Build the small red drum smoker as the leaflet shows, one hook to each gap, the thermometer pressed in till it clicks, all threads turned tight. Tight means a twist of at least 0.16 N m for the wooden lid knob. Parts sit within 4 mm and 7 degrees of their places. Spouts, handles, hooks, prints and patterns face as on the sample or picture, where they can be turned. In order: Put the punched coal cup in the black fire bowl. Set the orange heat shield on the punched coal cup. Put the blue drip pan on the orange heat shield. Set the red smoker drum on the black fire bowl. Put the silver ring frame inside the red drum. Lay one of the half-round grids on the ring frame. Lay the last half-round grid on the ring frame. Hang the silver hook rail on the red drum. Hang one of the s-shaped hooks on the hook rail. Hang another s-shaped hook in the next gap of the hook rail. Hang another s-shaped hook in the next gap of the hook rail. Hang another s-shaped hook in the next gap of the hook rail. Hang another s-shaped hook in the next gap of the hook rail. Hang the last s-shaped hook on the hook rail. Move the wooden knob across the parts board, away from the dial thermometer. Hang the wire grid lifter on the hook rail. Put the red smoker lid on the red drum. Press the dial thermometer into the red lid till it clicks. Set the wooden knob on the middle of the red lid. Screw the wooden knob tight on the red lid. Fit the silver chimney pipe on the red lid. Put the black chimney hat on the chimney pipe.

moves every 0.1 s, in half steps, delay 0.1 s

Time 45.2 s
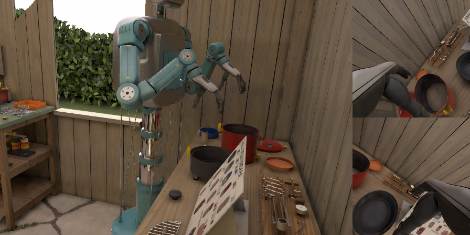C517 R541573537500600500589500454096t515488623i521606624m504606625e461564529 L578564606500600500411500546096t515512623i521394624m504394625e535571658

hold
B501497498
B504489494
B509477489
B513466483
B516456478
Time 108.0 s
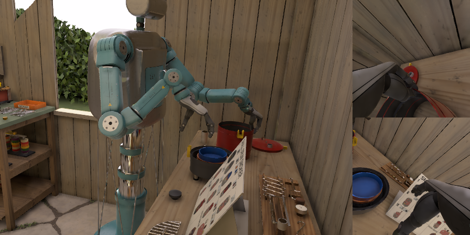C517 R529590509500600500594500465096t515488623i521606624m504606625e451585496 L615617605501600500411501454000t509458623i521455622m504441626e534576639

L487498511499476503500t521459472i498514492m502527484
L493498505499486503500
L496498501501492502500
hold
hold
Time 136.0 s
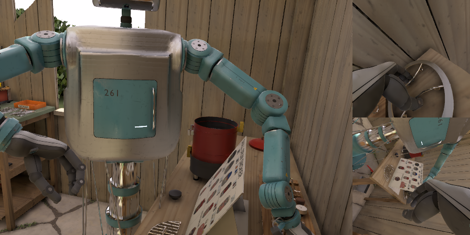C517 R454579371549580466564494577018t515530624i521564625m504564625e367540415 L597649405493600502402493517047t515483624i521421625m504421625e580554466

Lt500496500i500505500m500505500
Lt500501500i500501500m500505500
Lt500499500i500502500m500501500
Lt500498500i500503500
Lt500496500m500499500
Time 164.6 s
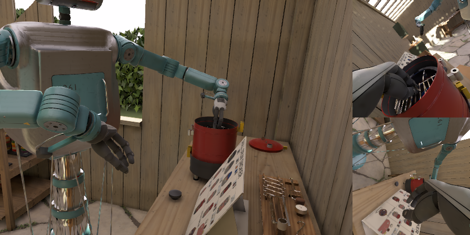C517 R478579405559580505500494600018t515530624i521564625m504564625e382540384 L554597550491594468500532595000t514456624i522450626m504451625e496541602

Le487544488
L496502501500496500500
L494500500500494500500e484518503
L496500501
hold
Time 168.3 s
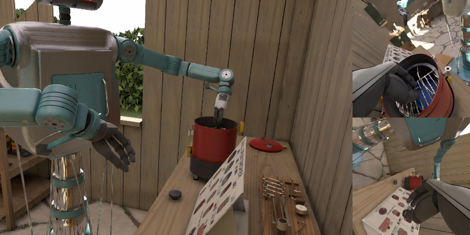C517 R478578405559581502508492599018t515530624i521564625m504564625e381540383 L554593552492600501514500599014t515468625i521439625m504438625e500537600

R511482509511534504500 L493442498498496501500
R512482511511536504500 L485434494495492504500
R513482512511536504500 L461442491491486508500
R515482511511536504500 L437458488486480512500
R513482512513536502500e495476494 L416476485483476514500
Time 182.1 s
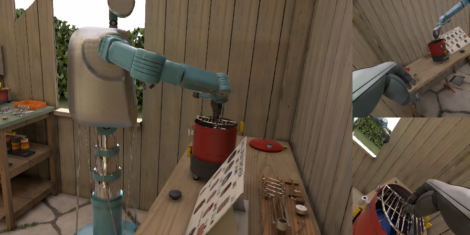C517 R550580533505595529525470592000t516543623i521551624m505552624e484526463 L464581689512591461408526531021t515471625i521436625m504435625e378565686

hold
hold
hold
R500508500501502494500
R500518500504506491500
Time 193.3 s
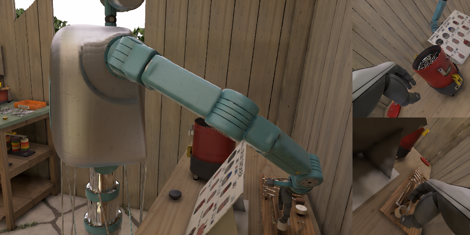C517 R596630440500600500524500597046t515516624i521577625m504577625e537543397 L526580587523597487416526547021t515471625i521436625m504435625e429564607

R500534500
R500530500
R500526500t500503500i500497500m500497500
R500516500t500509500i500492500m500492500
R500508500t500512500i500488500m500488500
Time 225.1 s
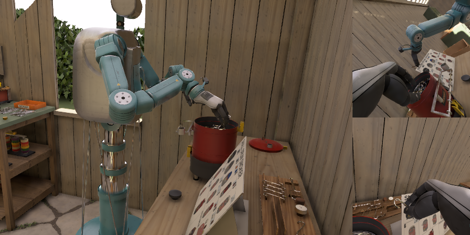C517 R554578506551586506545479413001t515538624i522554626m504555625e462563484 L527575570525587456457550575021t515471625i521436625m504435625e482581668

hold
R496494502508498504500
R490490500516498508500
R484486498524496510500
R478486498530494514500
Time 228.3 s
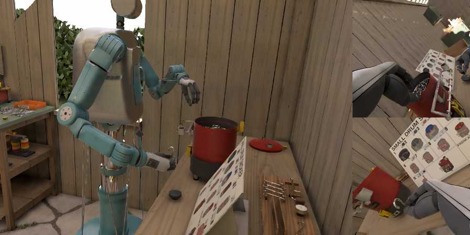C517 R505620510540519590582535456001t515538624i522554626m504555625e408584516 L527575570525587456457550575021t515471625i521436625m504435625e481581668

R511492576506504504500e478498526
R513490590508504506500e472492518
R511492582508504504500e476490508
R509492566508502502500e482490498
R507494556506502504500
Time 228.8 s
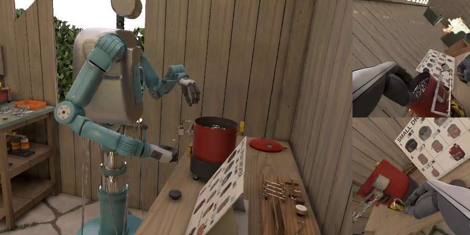C517 R507618527542516589580540455001t515538624i522554626m504555625e402583521 L527575570525587456457550575021t515471625i521436625m504435625e482581668

R507494552506502504500
R507494552506504502500e494498506
R509494554506502502500e496496496
R507496554504502504500e498498502
R509494556504502504500e500504514
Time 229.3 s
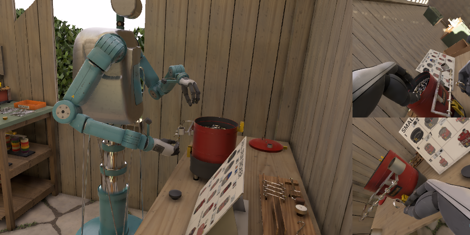C517 R510617543544512589578545456001t515538624i522554626m504555625e400582522 L527575570525587456457550575021t515471625i521436625m504435625e482581668

R513494570506504504500e504506508
R517492582508504502500e512508504
R519492568508502500500e516508500
R521494546508500498500e522510496
R526496526508500496500e528512490
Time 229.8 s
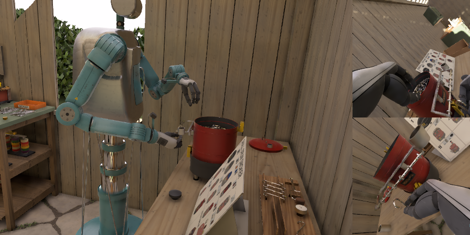C517 R514615561546507588575549456001t515538624i522554626m504555625e402584524 L527575570525587456457550575021t515471625i521436625m504435625e482581668

R532494513508500492500
R530488506508502492500
R522482504508506494500
R510478504510510496500
R504478504514516498500e488500524
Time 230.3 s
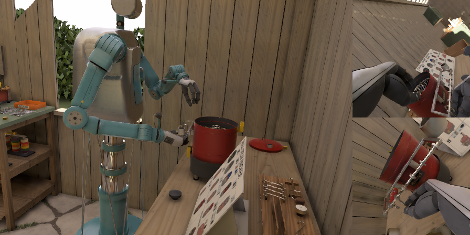C517 R521612565548498588577548459001t515538624i522554626m504555625e409587522 L527575570525587456457550575021t515471625i521436625m504435625e481581668

R500480502512518498500e482498526
R498480502510518496500e483498532
R498478502504512492500e488496512
R496480502498506490500e496494482
R492484502494502488500e501492456
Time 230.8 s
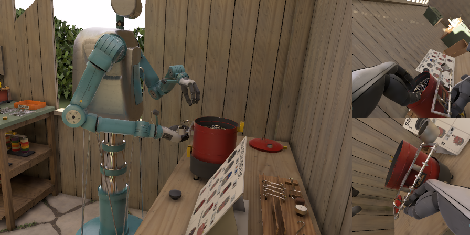C517 R521606565559489580573549453001t515538624i522554626m504555625e405586529 L527575570525587456457550575021t515471625i521436625m504435625e482581668

R488490500490498488500
R486498500488488494500
R488502500486480498500
R492506500486480502500
R494512500486480504500
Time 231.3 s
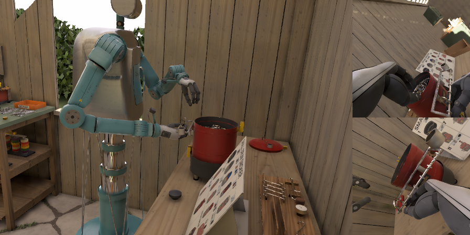C517 R518604566553492584579539454001t515538624i522554626m504555625e407583514 L527575570525587456457550575021t515471625i521436625m504435625e482581668

R498514498486482504500e512498482
R502514496486484502500e512500488
R502514496490488502500e512500488
R500512498494492502500e514496482
R500508500e510496486
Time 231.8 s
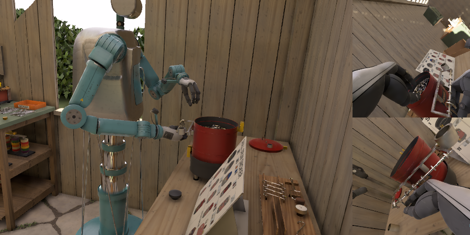C517 R517608565540504592585537462001t515538624i522554626m504555625e410583509 L527575570525587456457550575021t515471625i521436625m504435625e482581668

hold
hold
R500500500t500503499
Rt500501500i500499500m500499500
Rt500499500i500501500m500501500
Rt500499500i500502500m500502500
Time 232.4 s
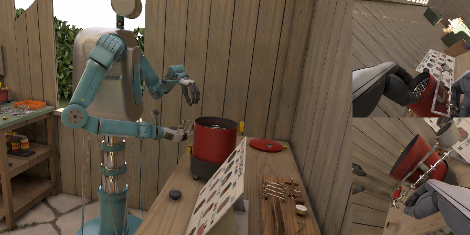C517 R517609565538505592585536462002t515538625i522554626m504555625e411582508 L527575570525587456457550575021t515471625i521436625m504435625e481581668

Rt500498500i500502500m500503500
Rt500497500i500503500m500503500
Rt500496500i500506500m500504500
hold
hold
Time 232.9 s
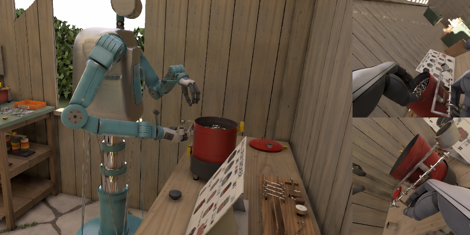C517 R517609565538505592585537462008t515534625i522557626m504559625e411582508 L527575570525587456457550575021t515471625i521436625m504435625e481581668

hold
Ri499500500
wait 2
R496500488
R490500474
R481500462
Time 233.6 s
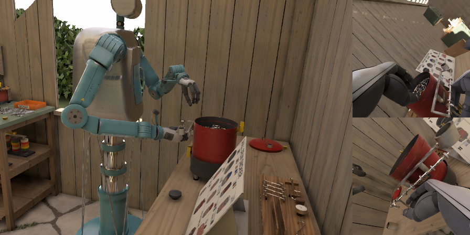C517 R517609565538505592585537462013t515533625i521561626m504561625e411581506 L527575570525587456457550575021t515471625i521436625m504435625e481581668

R475500456
R463502445496496502500
R449504429490492508500
R457504411482488514500
R480506400476484518500
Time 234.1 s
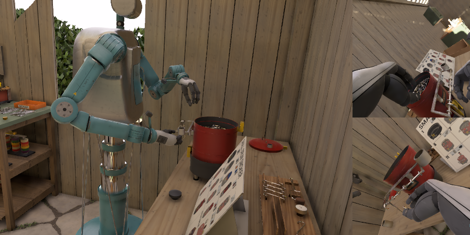C517 R508609551536509593585538463013t515533625i521561626m504561625e403574501 L527575570525587456457550575021t515471625i521436625m504435625e481581668

R510502400474482518500
R534500403470484518500
R551494409468486519500
R561488413466488519500
R567480421466490519500
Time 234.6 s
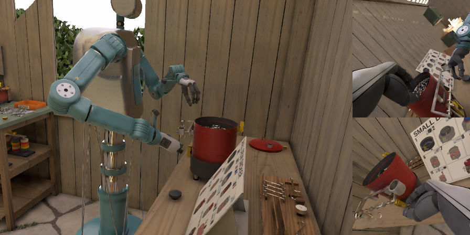C517 R511610526518537591583543466013t515533625i521561626m504561625e416555477 L527575570525587456457550575021t515471625i521436625m504435625e481581668

R567474429466490519500
R565466437466492517500
R561458445464492517500
R555450455464494517500
R549442463464496517500
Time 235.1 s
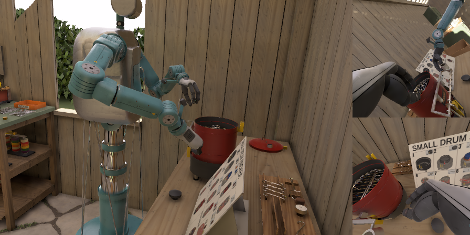C517 R527604507503565576579545459013t515533625i521561626m504561625e438539467 L527575570525587456457550575021t515471625i521436625m504435625e481581668

R540434473464496517500
R530426484464496517500
R518420492464496517500
R510418500466498515500
R502430504472498512500
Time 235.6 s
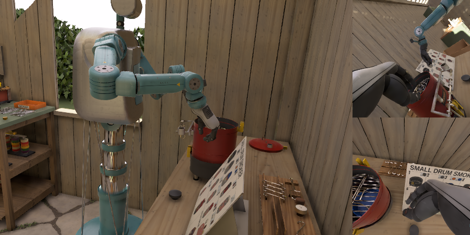C517 R536587499489585552574542447013t515533625i521561626m504561625e452540469 L527575570525587456457550575021t515471625i521436625m504435625e481581668

R498448504480498510500
R498470502490500506500
hold
hold
hold
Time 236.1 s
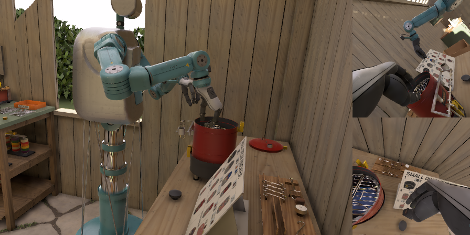C517 R536575499483591538571538441013t515533625i521561626m504561625e460540471 L527575570525587456457550575021t515471625i521436625m504435625e481581668

hold
R502516500506500498500
R502534498512500494500
R500556496520500490500
R496572498528500486500
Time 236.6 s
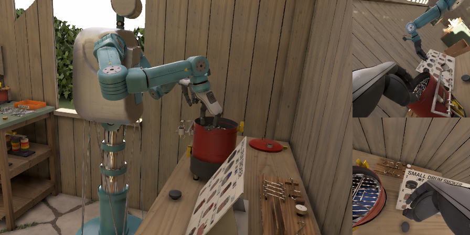C517 R536580499485589543573540444013t515533625i521561626m504561625e457541470 L527575570525587456457550575021t515471625i521436625m504435625e481581668

R488578504534502483500
R480576508536504483500
R468570519536504483500
R460564529536504481500
R451556539534506481500
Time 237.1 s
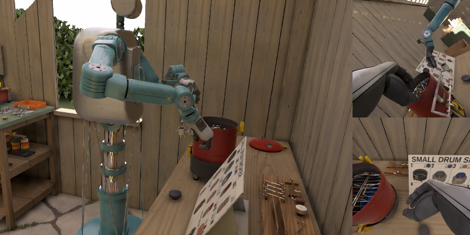C517 R532599503498573569578544456013t515533625i521561626m504561625e444539467 L527575570524587456457550575021t515471625i521436625m504435625e481581668

R443550547534508483500
R437542557536508483500
R433536563536510483500
R431526571534510481500
R433518579534512481500
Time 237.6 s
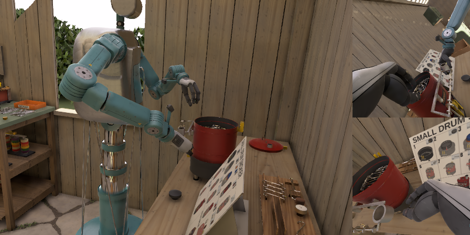C517 R517609518513547587582544464013t515533625i521561626m504561625e429542468 L527575570524587456457550575021t515471625i521436625m504435625e481581668

R441510589532514481500
R454506595532514481500
R474500600530514482500
R496498602528516482500
R526494596522516484500
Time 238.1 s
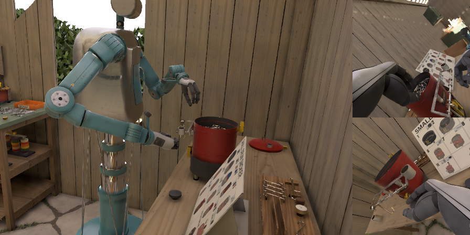C517 R506610542531518594585540465013t515533625i521561626m504561625e406565489 L527575570525587456457550575021t515471625i521436625m504435625e481581668

R547494587516512486500e531560552
R549494571510506492500e558534501
R537496553e577502453
R523498536e579484439
R510502524e563482453
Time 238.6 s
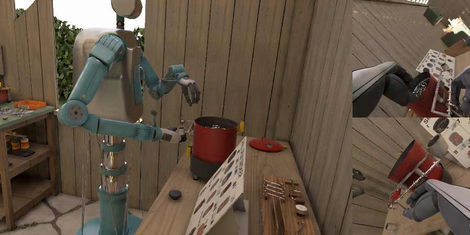C517 R516608562539505592585536462013t515533625i521561626m504561625e414576497 L527575570525587456457550575021t515471625i521436625m504435625e482581668

R504504516e542490473
R504502510e524496486
R502500506e512498494
Re504498498
hold
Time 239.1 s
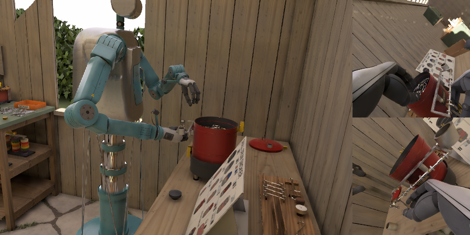C517 R517608565539505592585536462013t515533625i521561626m504561625e424574490 L527575570525587456457550575021t515471625i521436625m504435625e482581668

Rt500504500i500496500m500497500
Rt500506500i500494500m500495500
Rt500506500i500493500
Rt500506500i500493500m500495500
Rt500506500i500494500m500495500
Rt500501499i500498499m500495500
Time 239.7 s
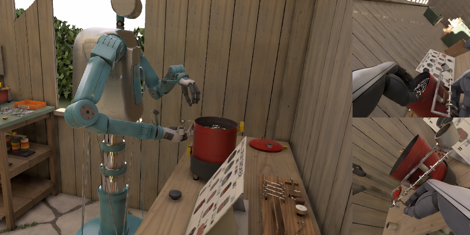C517 R517608565539505592585536462002t515538625i521555626m504556625e424574490 L527575570525587456457550575021t515471625i521436625m504435625e482581668

Rt500506498i500495498m500499499
Rt501507497i500495498
Rm500501499
hold
Rm500498499
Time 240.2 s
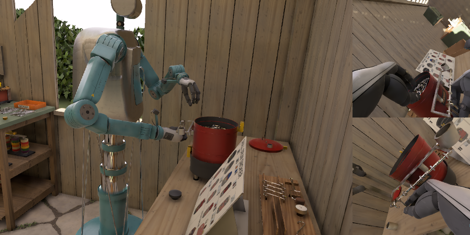C517 R517608565539505592585536462001t515538625i521553626m504555625e424574490 L527575570525587456457550575021t515471625i521436625m504435625e482581668

R500496500
hold
R502496504500502500500
R500500504500504500500
R500502502
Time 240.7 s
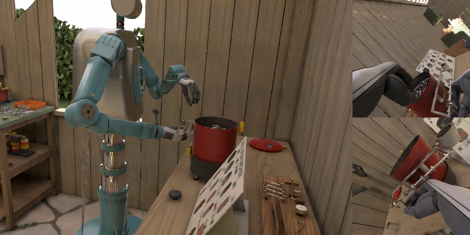C517 R517608565539505592585536462001t515539625i521553626m504555625e425573489 L527575570525587456457550575021t515471625i521436625m504435625e482581668

hold
R500504500
hold
R500502500
hold
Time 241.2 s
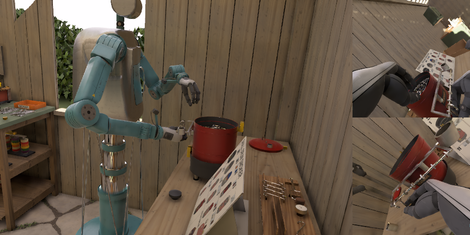C517 R517608566540505591585536461001t515539625i521553626m504555625e425574490 L527575570525587456457550575021t515471625i521436625m504435625e482581668

hold
Rt500503499i500498499m500499499
Rt499500500i500501500m500500501
Rt500499500m500501500
Rt500498500i500502500m500502500
Rt500498500i500502500m500503500
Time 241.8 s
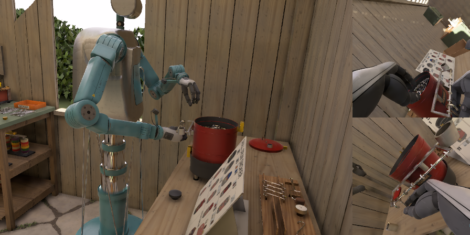C517 R517608566540505591585536461003t515537625i522555626m504556626e425574490 L527575570525587456457550575021t515471625i521436625m504435625e482581668

Rt500497500i500503500m500504500
Rt500496500i500506500m500504500
hold
hold
hold
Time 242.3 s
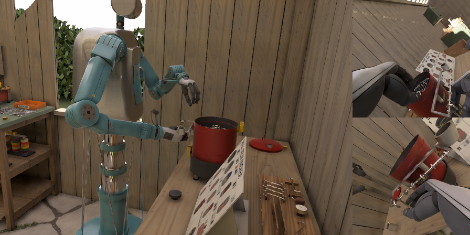C517 R517609566540505591585536461012t515533625i522560626m504561625e425574490 L527575570525587456457550575021t515471625i521436625m504435625e482581668

hold
hold
hold
R502500498t500502500i500498500m500499500
R502500496
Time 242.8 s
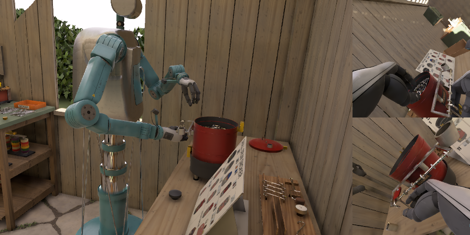C517 R517608566540505591585536461013t515533625i522561626m504561625e425574490 L527575570525587456457550575021t515471625i521436625m504435625e482581668

R502500496
hold
hold
Rt500504500i500495500m500497500
Rt500506500i500493500m500495500
Rt500506500i500493500m500495500
